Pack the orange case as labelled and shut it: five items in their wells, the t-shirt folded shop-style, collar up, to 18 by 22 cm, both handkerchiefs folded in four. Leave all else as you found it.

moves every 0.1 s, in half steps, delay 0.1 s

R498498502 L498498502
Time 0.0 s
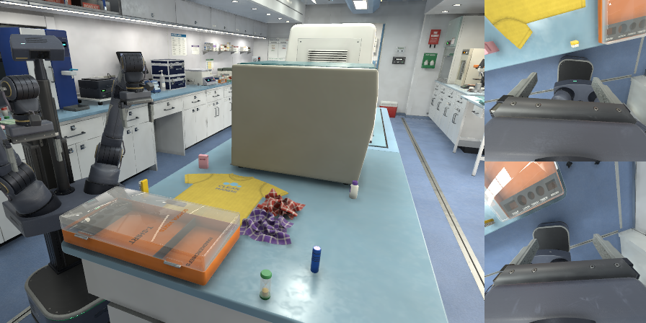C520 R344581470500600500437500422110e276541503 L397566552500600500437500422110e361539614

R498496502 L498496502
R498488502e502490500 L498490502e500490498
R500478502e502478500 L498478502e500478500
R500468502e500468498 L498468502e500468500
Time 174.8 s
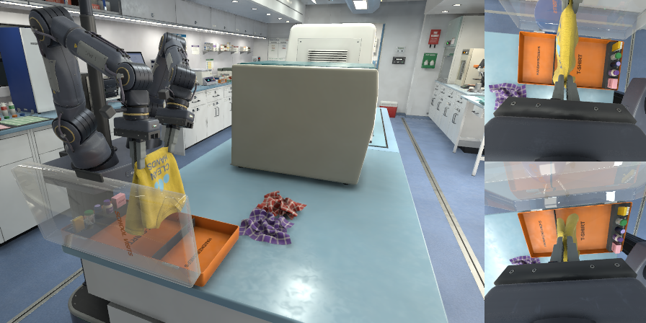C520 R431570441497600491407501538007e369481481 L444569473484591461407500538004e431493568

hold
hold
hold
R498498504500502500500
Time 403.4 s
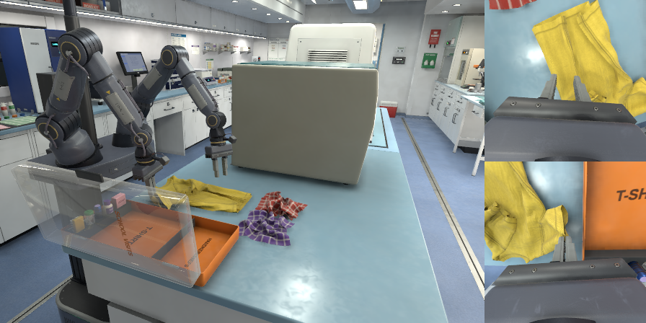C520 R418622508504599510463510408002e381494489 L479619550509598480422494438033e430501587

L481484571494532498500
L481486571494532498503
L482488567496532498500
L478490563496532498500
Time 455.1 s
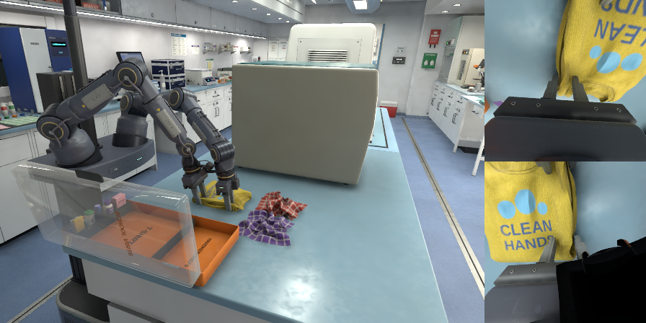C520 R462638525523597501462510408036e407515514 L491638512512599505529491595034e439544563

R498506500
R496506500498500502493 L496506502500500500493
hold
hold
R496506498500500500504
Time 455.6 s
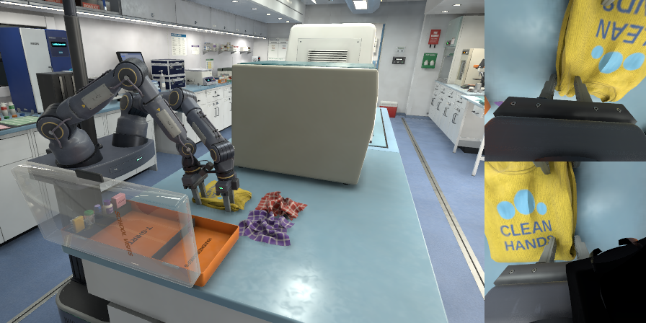C520 R462638525523597501462509408035e408515515 L491638512512599506529491595029e439543563

R496506498 L496508502
hold
R496504498498500502493 L496506502498500502494
hold
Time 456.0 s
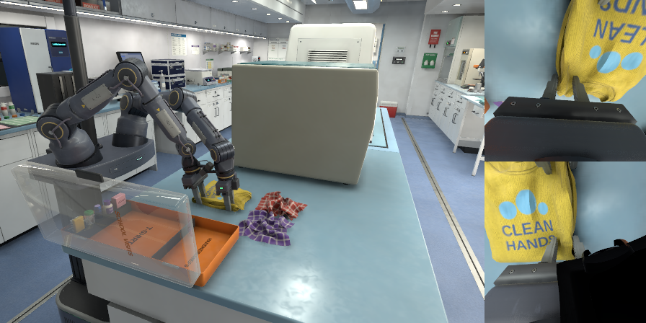C520 R462638525523597501462510408030e407515514 L491638513512599506529491595023e439543563

R496506500
hold
R496506498498500502504 L496506500
R496506498
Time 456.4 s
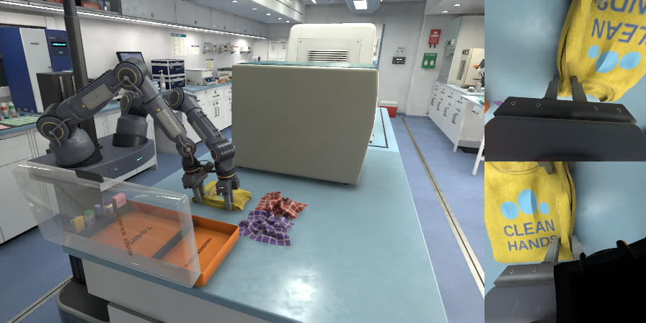C520 R462638525523597501462510408023e408515514 L491638513512599505529492595023e440543563

R496506498498500502494 L496506500500500500493
hold
R496506498500500500493 L496508500
L496506500498500500504
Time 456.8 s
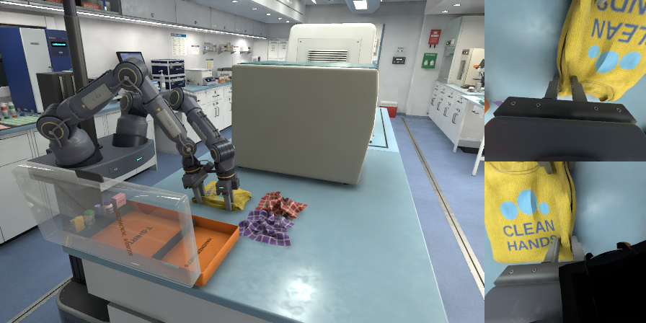C520 R462638525523597501462510408018e407515514 L491638513512599505529491595017e439543563

R496506500498500502493 L496506500498500500504
hold
R496506500
hold
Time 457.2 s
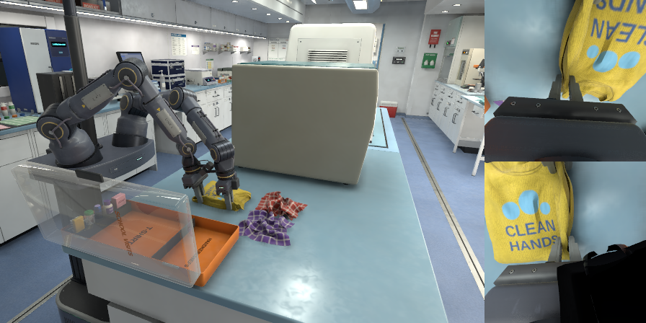C520 R462638525523597500462509408013e407515514 L491638512512599505529492595013e440543563

R496506500500500500495 L496508500500500502490
L496506500500500502493
R494506498
hold
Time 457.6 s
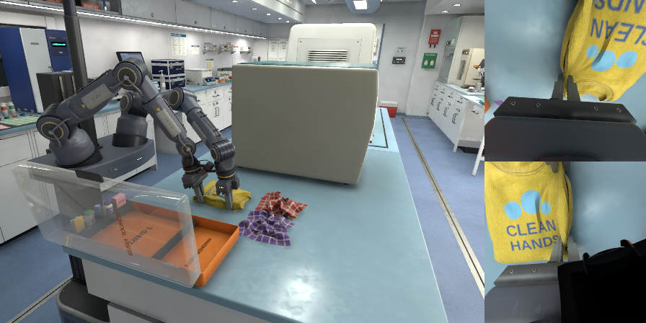C520 R462638525523597501462510408008e407514514 L491638512512599505529492595006e440543563

hold
R496506500 L496506502
hold
hold
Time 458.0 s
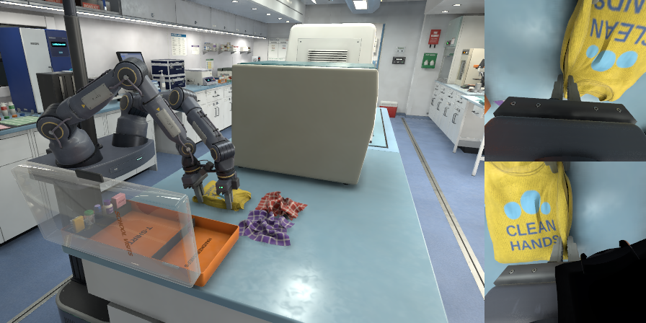C520 R462638525523597501462510408008e407514514 L491638512512599505529492595007e440543563

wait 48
R490496495498500502500 L492498497
R484488493 L486488495
R479480489 L479480489
R475472484 L475472484498502500500
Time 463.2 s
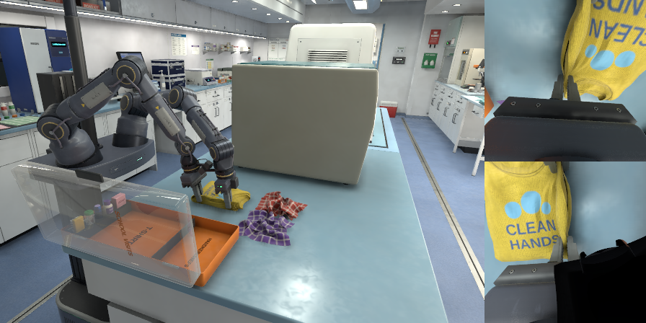C520 R459636523522597500462509408008e406512514 L488636511511599505529492595007e439540563

R473470482 L471470482
R471472482 L471470482496500498500
R471474482498500502500 L471474482
R471476480 L471474482498500500500
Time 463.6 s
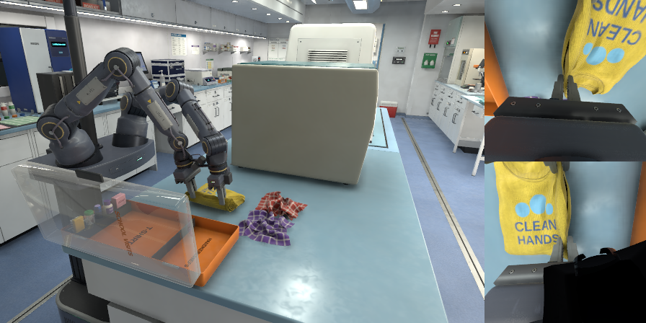C520 R454629519522598499462508408008e400505511 L483630507512599503530494595007e436534562

R471478480 L469478480496500500500
R469478478 L469478478
R469480478 L469480478498500500500
R469482478 L469484478498500500500
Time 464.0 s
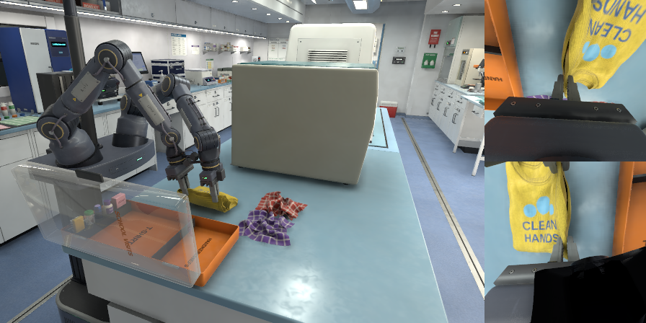C520 R447625514522598499462508408008e395500508 L476625502513599501530495595007e433529561

R473486480 L473486480496500500500
R477490484 L477488482
R483492489 L481492489498500500500
R487494491 L485496491
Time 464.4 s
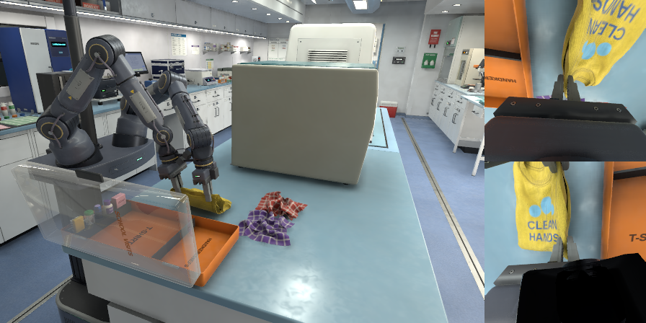C520 R443623510522598499462508408008e391497505 L471623498513599499530497595007e430527559

R492498495
hold
hold
hold
R498498502 L498498502
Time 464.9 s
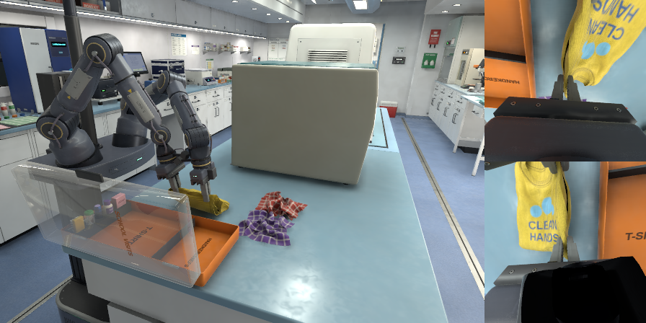C520 R442622509522598499462508408008e391497504 L471623497513599499530497595007e430527559

hold
L498498504
hold
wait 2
R488494495 L488494493498500500500
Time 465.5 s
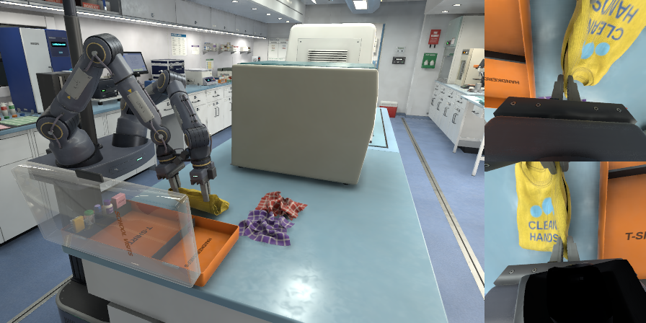C520 R442622509522598499462508408008e391497504 L470623498513599499530497595007e430527559

R479490487500500498500 L479490487496500500500
R467488478 L467486478494500500500
R462486473500500498500 L462484471494500500500
R460486469 L458484467494500500500
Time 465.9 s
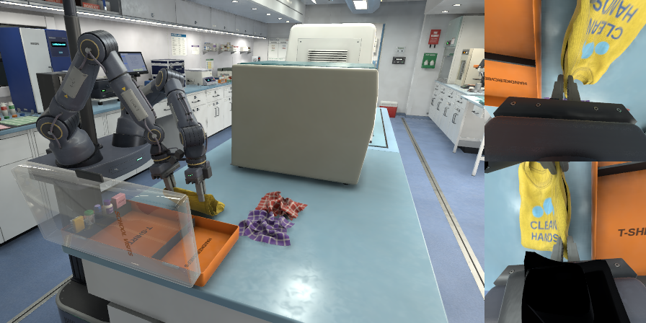C520 R435620504523597499462508408008e386493501 L463620492513599495530501595007e427524558

R460488467500500498500 L460486467494500500500
R460492467 L460490465492500499500
R460494465500500498500 L460494465492500499500
R460498463 L460496463494500498500
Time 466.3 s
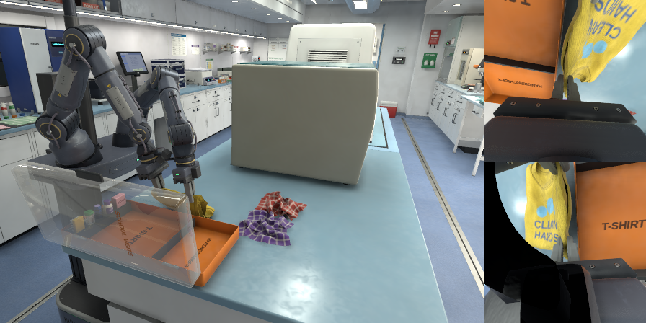C520 R427618497524597500462509408008e379490495 L456618485513599490530505595006e423523555

R462498463 L462498463494500498500
R462498463 L462498463
R462500463498500500500 L462500463494500500500
R464500464498500498500 L464500464494500500500
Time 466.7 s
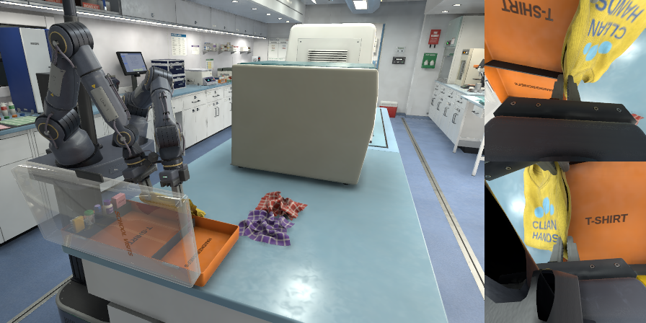C520 R418619488525597499463509408008e374489489 L447619476514598486530509595007e419524551

R464500462 L464498462494500498500
R466498462 L466498462494500498500
R465500460 L465500460
R466500462 L466502462496500500500
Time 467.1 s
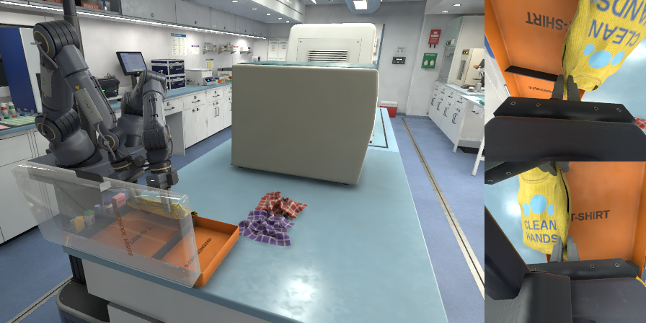C520 R411619479525597499463509408008e366490481 L439619466515597484530511595007e414527546

R468504462498500498500 L466504462494500500500
R468508462 L468508464
R468512462 L468510462496500500500
R470516462 L470516462496500500500
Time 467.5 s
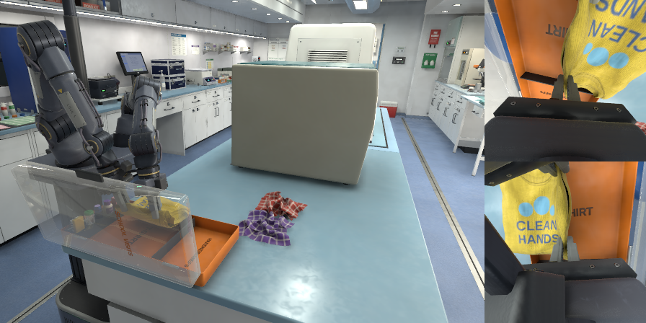C520 R404621470526596499463509408008e360491474 L433621458515597481530514594006e409533541

R472518462498500498500 L472518462494500500500
R474522462 L474522464
R478526465498502498500 L478526466496500498500
R482526471 L482526471496500498500
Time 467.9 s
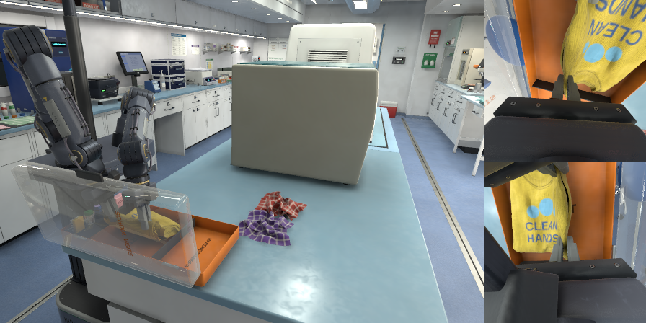C520 R399627461528596498462509408008e357496467 L427627449516596478530516594006e404543536

R485524477498500498500 L485524477
R491518485 L491518485496498500500
R493512489500500498500 L493512489
L496504496
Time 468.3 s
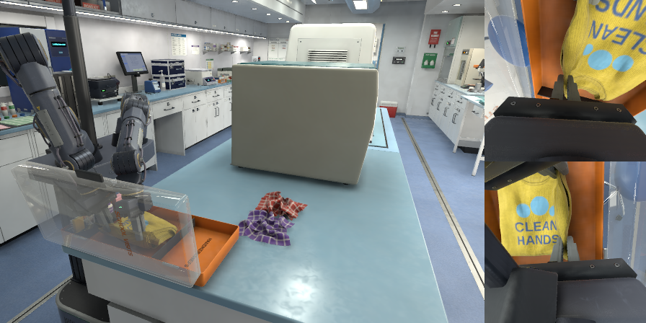C520 R397630458529596498463509408008e356500462 L426630446516596477529518594007e400552534

hold
R500498502
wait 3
R498498504
hold
R500498504
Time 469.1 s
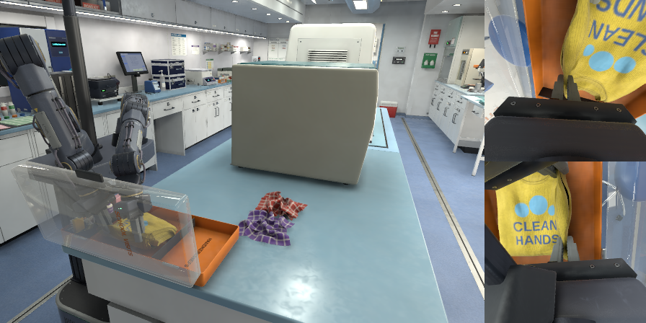C520 R397631458529596498462509408008e356500462 L426631446516596477529518594007e400553533

hold
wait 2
R498498502500500500524 L498498502500502498525
R498496500498500500500 L498496502
R498494500 L498496502
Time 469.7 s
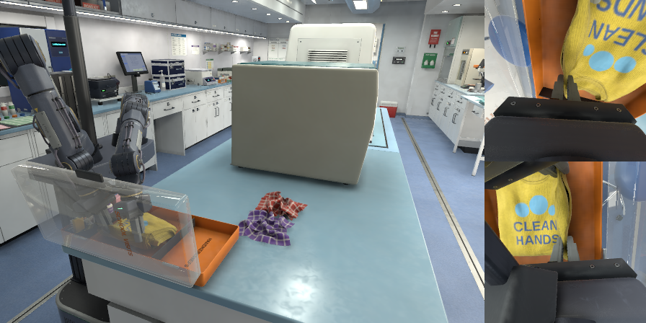C520 R397631457529596497462509408015e356500462 L426631445517596477530517594007e400553533

R498494502500500500519 L500494502500500500527
R498494502 L498494502
R498492502500500500506 L498490502498500500513
R500486502 L498484502
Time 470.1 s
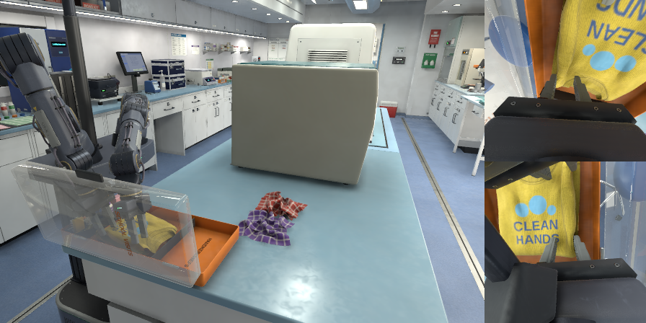C520 R397629457529596498462509408040e354499462 L426629445517596476530518594040e400553533

R500476504500500500505 L500476504500498500505
R500466504 L498468504
R500460504 L500458504
R502452506 L501450508
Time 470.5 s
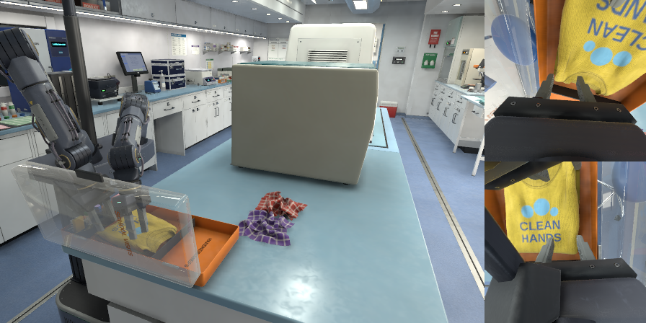C520 R397623457529596498462509408045e348495465 L426623445517596477529517594045e400549534

R503450508 L503448508
R504466506 L503464508
hold
hold
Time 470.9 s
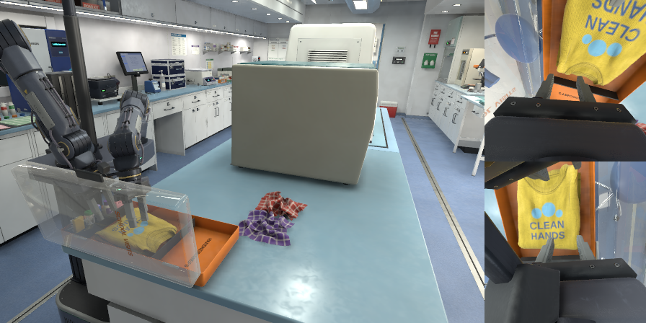C520 R397616458529596497462509408045e343492468 L426616446517596477529518594045e401543535

R500498502
hold
hold
hold
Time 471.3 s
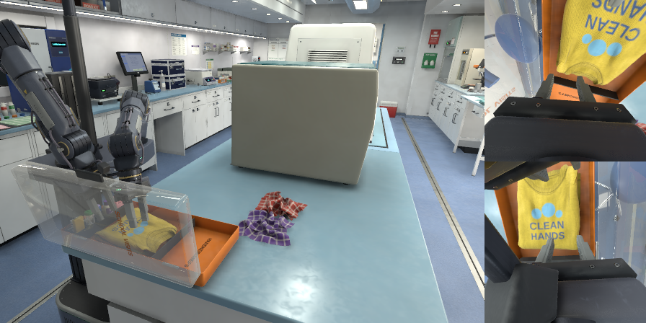C520 R398616458529596498462509408045e343492468 L426616446517596477529517594045e401543535

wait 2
R500494504500504502500 L505492516498494502500
R500490504502510502496 L514488531498486506496
R504486504504514502500 L523482544497478508500
R504486502506518504493 L525482550499472510493
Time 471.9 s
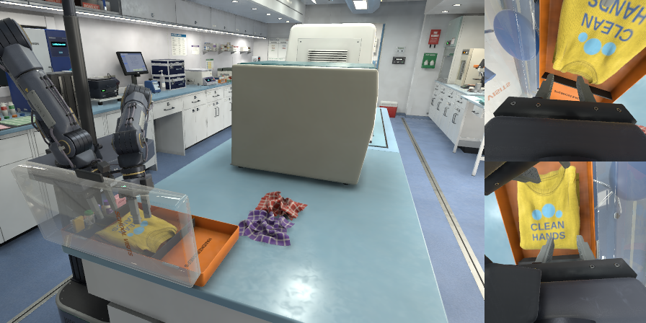C520 R398615458527596497456510411041e343491470 L429614451516596477519519596045e404535538

R508484503506520504500 L527480552499468512500
R510486503506520504500 L529482554497468512500
R514486503506520504500 L527484552497470512497
R514488503506520504495 L527486550499470512495
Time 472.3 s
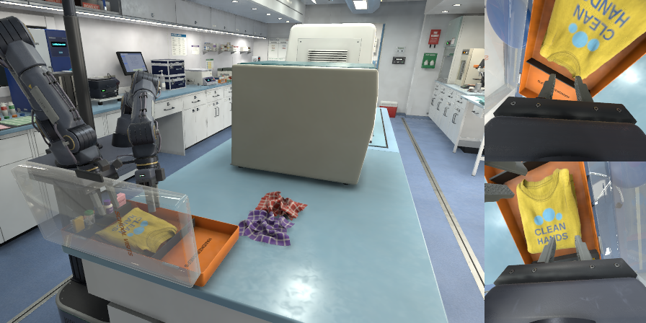C520 R400612458524597498443512419038e345489472 L436611462512597479495522597035e410525545

R516490503506520504500 L527486546499468512500
R518492505506518504500e512504497 L525488544497470512497
R520492505506518504500e514506497 L525492546497470512500
R520494503504520504500e518506497 L525494544499470512500
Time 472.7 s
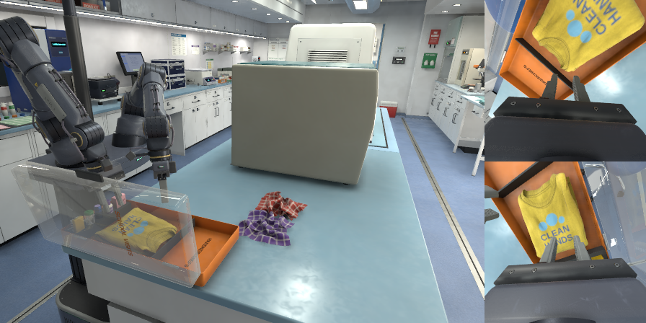C520 R404610459520598499431513429033e347490472 L442609471508598480470522593030e415519552

R522498505504524504500e526504500 L525496542499470510500
R524498506504528504497 L523498540501470510500
R528498506504532506500 L523500540501470510500
R534500506504532506500 L525500540501472508500
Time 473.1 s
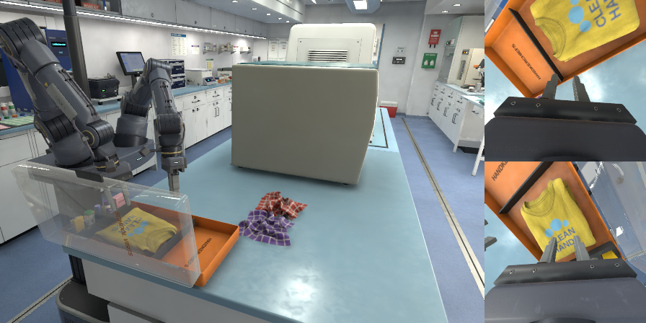C520 R411610459515599498415512448030e354490473 L448609481505598482445518582030e419516556

R540500509504532504500 L526500538501472508500e507494512
R542500509506532504500 L524500536501472510500
R545500511506532506500 L524500536501472510500
R551500511504532506500 L526502538501470508500
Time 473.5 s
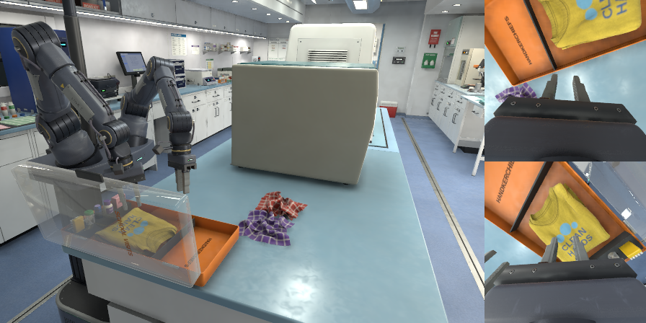C520 R421611461510599499405509470030e363493474 L454609488502599484428513568030e421514560

R553500514504532504500 L524502534501470508500
R557502514504532504500 L524502534501470510500
R561504514504532506500 L524504532501472510500
R565504516504532506500 L524508532501472508500
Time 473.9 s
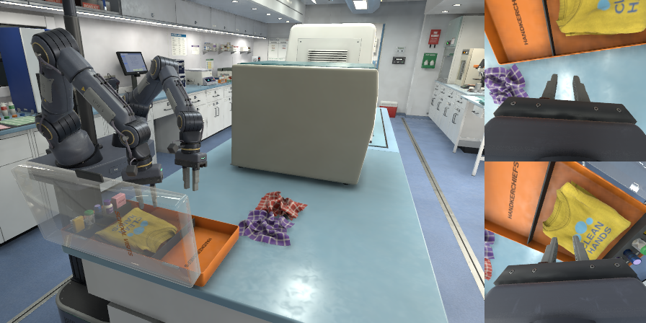C520 R434611463506600500400505494030e374497477 L459610495498599485414506551030e424514563

R565504516504532504500 L522508530501472508500
R567506516504532504500 L522508530501470510500
R563506516504528504500 L521508523501474508500
R553506514504522504500 L517508519502480506500
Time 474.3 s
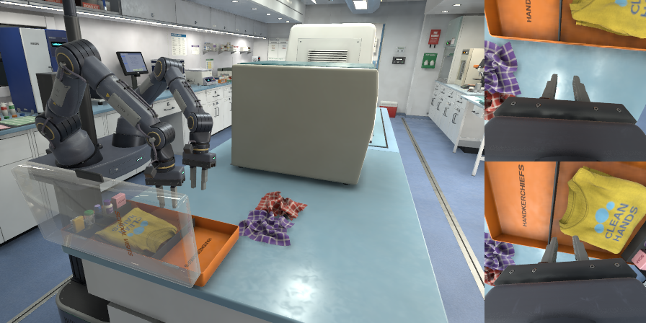C520 R447613466502600502401502515030e386504480 L464612500496599485406501534030e427515565

R540504509502518502500 L511506515502484504500
R530502508500512500500 L507504512500488504500
R514500507500506500500 L502502506500494502500
hold
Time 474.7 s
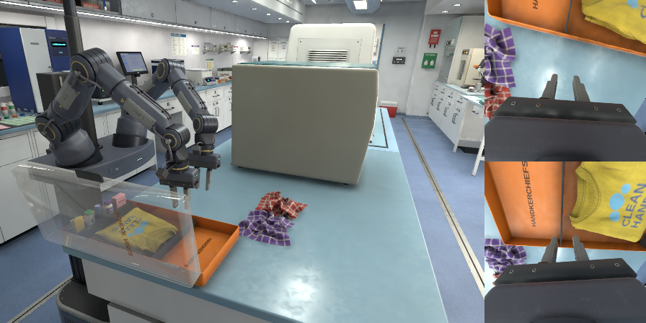C520 R453614467501600503403500525030e392508482 L466614502494599485403498525030e429516566

L498498502
hold
hold
hold
B502501500
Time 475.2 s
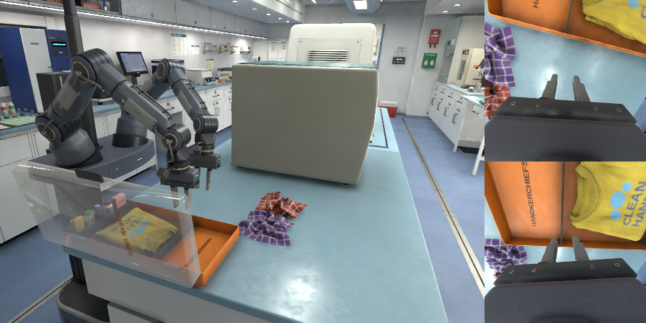C520 R453614467501600503403500525030e391508482 L466614502494599485403498525030e429516566

hold
B503502500
B504503500
R500498502 B505503500
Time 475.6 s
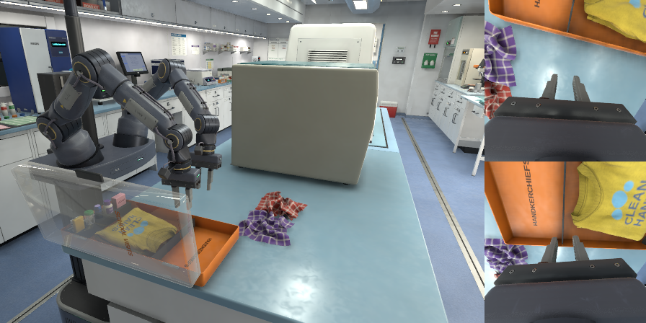C520 R455614468501600503403500525030e393508482 L467614502494599485403498525030e430516566

B506503500
B506504500
B507504500
B507504500
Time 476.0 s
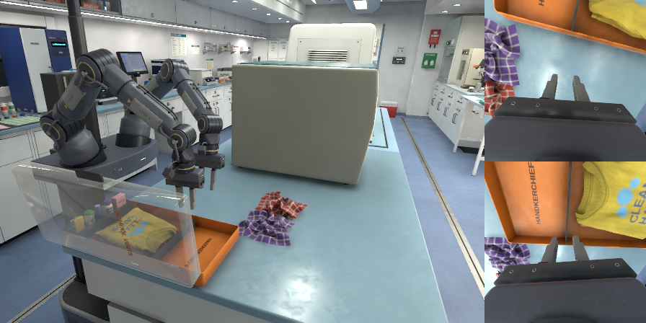C520 R458614468501600503403500525030e396508482 L470614502494599485403498525030e433516566

B508505500
B508505500
B509505500
B509505500
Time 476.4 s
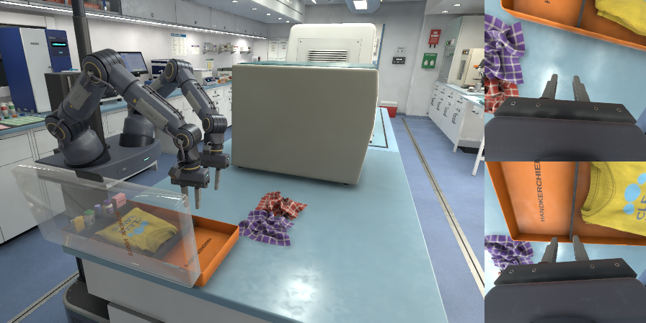C520 R462614469501600503403500525030e400508483 L474614503494599485403498525030e438516567

B509505500
B509506500
B509506500
B509505500
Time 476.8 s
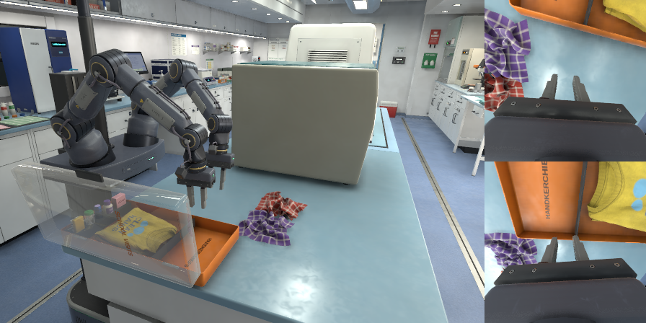C520 R467614469501600503403500525030e405508484 L479614504494599485403498525030e442516568

B509505500
B509505500
B508505500
B507505500
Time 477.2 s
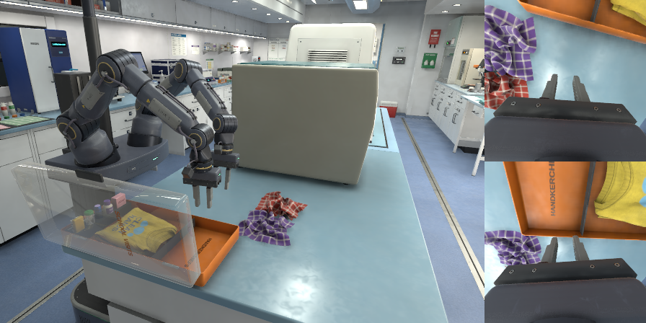C520 R472614470501600503403500525030e409508484 L484614504494599485403498525030e446516568

B507505500
B507504500
B506503500
B505503500
